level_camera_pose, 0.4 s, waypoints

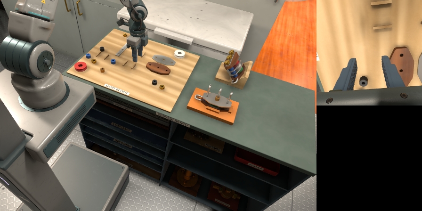R -47 671 869, 1 100 0, 42 0 91, 40. Base. Camera 1585, 6 76 65, 100 -7 0
R488668467501600500542500591040 B500500500

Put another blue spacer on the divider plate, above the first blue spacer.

R457681484501600500542500591040
